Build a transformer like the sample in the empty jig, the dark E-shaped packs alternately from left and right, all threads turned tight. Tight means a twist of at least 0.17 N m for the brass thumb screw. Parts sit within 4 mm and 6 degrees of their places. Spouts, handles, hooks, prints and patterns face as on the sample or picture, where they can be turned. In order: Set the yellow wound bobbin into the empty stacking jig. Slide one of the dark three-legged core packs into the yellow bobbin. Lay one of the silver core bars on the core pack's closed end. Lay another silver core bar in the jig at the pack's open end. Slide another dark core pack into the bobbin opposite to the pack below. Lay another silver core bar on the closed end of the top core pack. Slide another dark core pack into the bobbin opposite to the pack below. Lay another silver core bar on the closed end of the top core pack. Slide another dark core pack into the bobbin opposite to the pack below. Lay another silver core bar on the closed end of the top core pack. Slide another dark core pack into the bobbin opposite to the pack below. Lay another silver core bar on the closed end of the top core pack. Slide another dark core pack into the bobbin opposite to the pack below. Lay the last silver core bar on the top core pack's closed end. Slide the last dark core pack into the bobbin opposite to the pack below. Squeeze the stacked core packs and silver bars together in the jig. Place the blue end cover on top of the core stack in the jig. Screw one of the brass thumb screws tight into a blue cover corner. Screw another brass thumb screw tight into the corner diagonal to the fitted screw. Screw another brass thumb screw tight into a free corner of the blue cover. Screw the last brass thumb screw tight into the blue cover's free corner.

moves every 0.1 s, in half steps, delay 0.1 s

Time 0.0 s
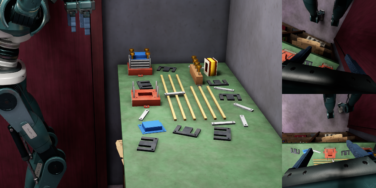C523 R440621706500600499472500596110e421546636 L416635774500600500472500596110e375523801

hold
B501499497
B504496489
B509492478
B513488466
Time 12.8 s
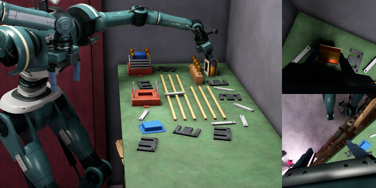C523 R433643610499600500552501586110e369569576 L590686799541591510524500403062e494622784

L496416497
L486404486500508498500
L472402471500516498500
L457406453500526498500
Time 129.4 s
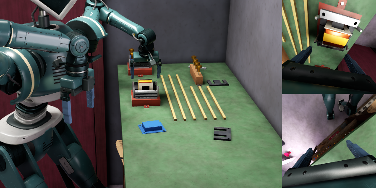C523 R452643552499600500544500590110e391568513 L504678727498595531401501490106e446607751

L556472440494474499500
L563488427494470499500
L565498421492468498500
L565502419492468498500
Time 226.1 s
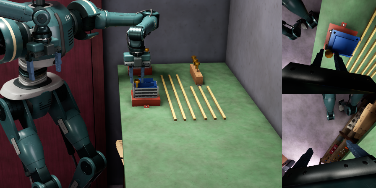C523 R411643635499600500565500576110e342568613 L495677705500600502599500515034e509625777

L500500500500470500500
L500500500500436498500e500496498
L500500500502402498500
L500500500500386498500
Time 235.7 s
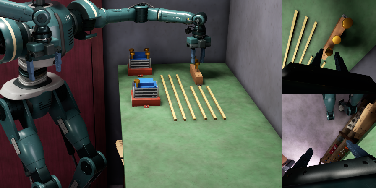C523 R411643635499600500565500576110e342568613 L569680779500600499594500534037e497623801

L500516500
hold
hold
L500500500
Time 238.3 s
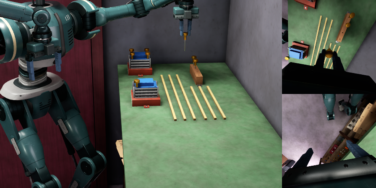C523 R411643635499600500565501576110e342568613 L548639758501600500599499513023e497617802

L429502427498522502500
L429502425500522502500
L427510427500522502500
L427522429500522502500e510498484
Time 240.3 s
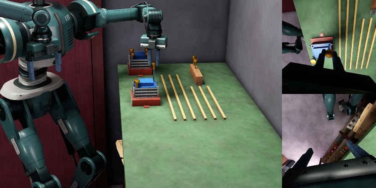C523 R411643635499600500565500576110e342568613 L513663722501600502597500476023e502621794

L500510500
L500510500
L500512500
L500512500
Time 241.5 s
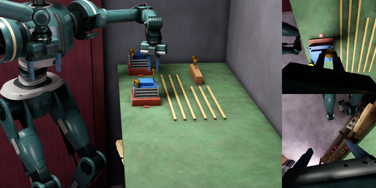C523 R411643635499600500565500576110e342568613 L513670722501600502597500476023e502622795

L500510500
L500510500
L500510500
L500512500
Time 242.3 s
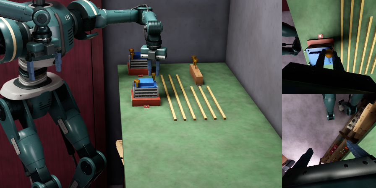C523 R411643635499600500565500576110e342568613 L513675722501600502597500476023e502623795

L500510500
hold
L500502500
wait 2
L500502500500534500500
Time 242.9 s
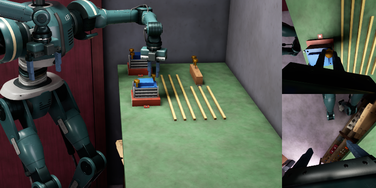C523 R411643635499600500565500576110e342568613 L513676722501600502597500476023e501624795

L500502500500568500500
L500502500500594500500
L500502500500610502500
L500502500500618502500e500494502
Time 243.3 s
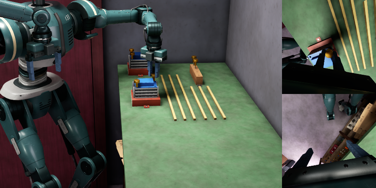C523 R411643635499600500565500576110e342568613 L513676722501600501579500439023e501624795

L502502500502618502500
L502502500502618502500
L502502498502618502500
L502502498502618502500
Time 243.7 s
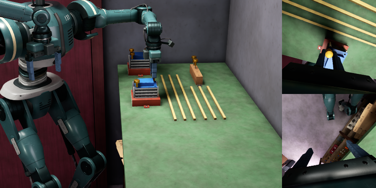C523 R410643635499600500565500576110e342568613 L513676722501600501507501400023e501623796

L502502498502618502500
L502502498502620500500
L502502496502620500500e504494496
L502502496502618500500
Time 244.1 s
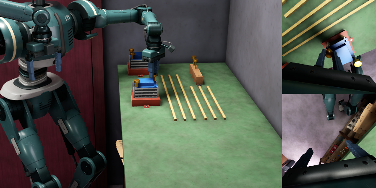C523 R411643635499600500565500576110e342568613 L513676723500600501429501429023e501624796

L502502496500618500500
L500502496500618500500
L500502496500620500500
L500502496500620502500
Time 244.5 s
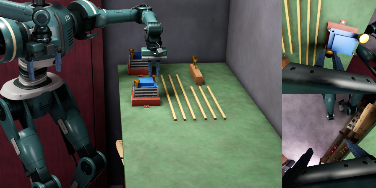C523 R411643635499600500565501576110e342568613 L514677723501600502401501517023e501623796

L498502496500618502500
L498502496502618502500
L498500496502618502500
L498500496502618504500e504496494
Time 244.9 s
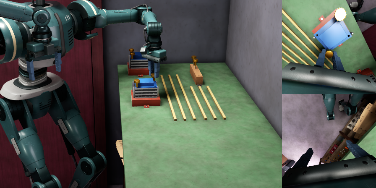C523 R411643635499600500565501576110e342568613 L514677723502600501439500579023e501623796

L498500496502620504500
L496500498502620504500
L496500498504620502500
L496500498504618502500
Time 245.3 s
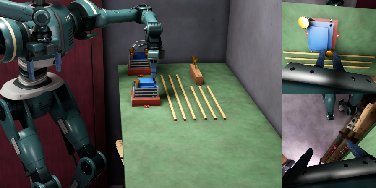C523 R411643635499600500565500576110e342568613 L514677722501600500520499598023e501623796

L498500498504616502500
L498500498504604502500
L498500500502584500511
L498500500502548500500
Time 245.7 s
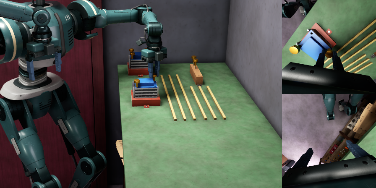C523 R411643635499600500565500576110e342568613 L514677722501600501585499553023e501623796

L498500500502510500500
L500500500500468500500e502490498
L500500500500436500500
L502500500500408498500
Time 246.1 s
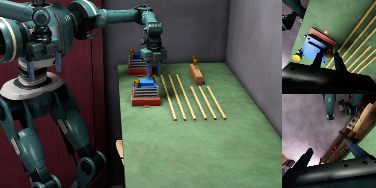C523 R411643635499600500565500576110e342568613 L513677722501600501587499549034e502622795

L500500500500392498500
L500500500500384498500
L500500500498380498500
L500500500498380498500
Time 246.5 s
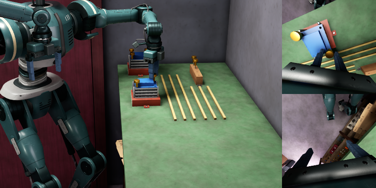C523 R411643635499600500565500576110e342568613 L513677722501600502538498592034e502623795

L500500500500380500500
L500500500500380500500
L500502500500382498500
L500500502500382498500
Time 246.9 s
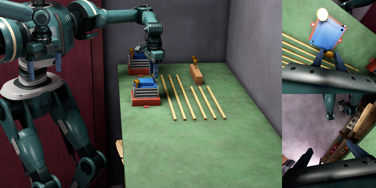C523 R411643635499600500565500576110e342568613 L513677722500600502454499589034e502624795

L500500500498380498500e500494500
L500500500498380498500
L500500500500380498500
L500500500500382500500
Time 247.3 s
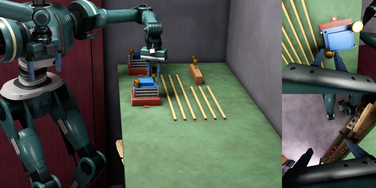C523 R411643635499600500565500576110e342568613 L513677722501600501403501522034e501623796

L500500500500382498500
L500500500500382498500
L500500500498380498500
L500500500498380498500e500492500
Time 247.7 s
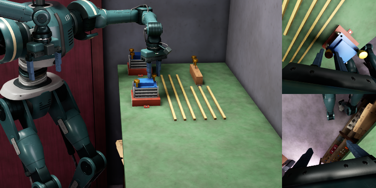C523 R411643635499600500565500576110e342568613 L513677722501600502420502440034e502624795

L500500500500380498500
R500500500 L500500500500382500500
L500502500500382500500
L502500500500380498500
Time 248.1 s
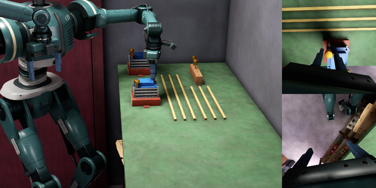C523 R411643635499600500565500576110e342568613 L513677722500600501504501400034e501623795

L500500500500380498500
L500500500500380498500
L500500500500384498500
L500500500498396498500
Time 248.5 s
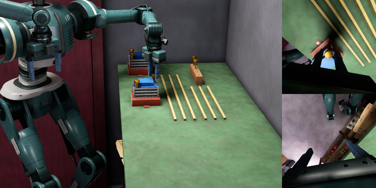C523 R411643635499600500565500576110e342568613 L514677722501600502572501430034e501624795

L500500500498414500477
L500500502500450500500
L500500500500482500500
hold
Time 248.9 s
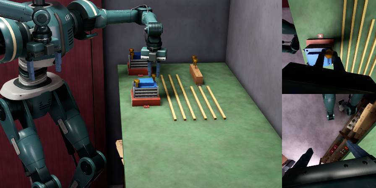C523 R411643635499600500565500576110e342568613 L513677722501600501599500483024e501624796

L502500500500500500500
hold
hold
L500500500500534500500
L500500500500570500500e500494502
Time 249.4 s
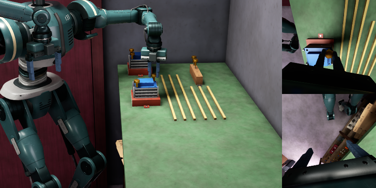C523 R411643635499600500565500576110e342568613 L513677722501600501598500482023e501624796

L502500500500596500500
L502500500500610502500
L502500500502618502500
L502500500502618502500
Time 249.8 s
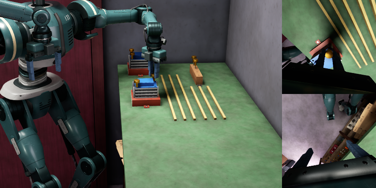C523 R411643635499600500565500576110e342568613 L513677722501600501562500422023e501624796

L502500500502618502500
L502500500502618502500
L502500500502618502500e502496498
L502500500502620500500
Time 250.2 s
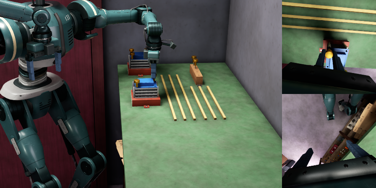C523 R411643635499600500565500576110e342568613 L513677722500600500471501404023e501624796

L502500500502620500500
L502500498502618500500
L502500498502618500500
L502500498502620500500
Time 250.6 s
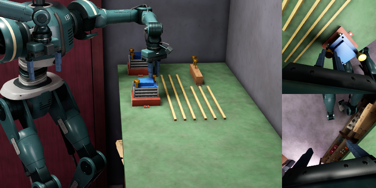C523 R411643635499600500565500576110e342568613 L513677722500600501413501450023e501624796

L502500498502620500500e502496500
L502500498500618500500
L502500498500618500500
L500500498500620502500
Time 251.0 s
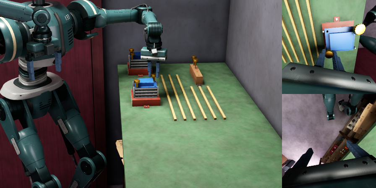C523 R411643635499600500565500576110e342568613 L513677722501600501406500534023e501623796

L500500498502620502500
L500500498502620502500
L500500498502620502500
L500500500502618502500e502494498
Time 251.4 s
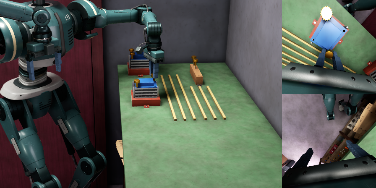C523 R411643635499600500565501576110e342568613 L514677722501600501464500593023e501624796

L500500500502620502500
L500500500504620502500
L500500500504620502500
L500498500504616502500
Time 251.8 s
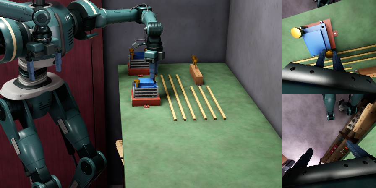C523 R411643635499600500565501576110e342568613 L514677722501600500558499582023e501623796

L500498500502604500500
L500498500502586500511
L500498500502550500500
L500500500502510500500
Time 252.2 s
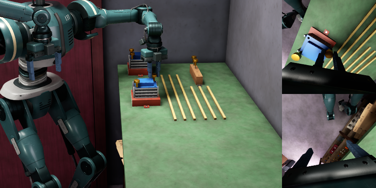C523 R411643635499600500565500576110e342568613 L514677722500600501593499537031e501623796

L500502500500468498500
L500500500500436498500
L500500500500408498500e502494498
L500500500500390500500
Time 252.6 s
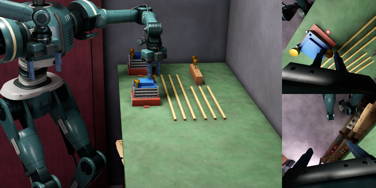C523 R411643635499600500565500576110e342568613 L513677722501600502572498569034e502623795

L500500500498382498500
L500500500498382498500
L500500500498382498500
L500500500500382500500
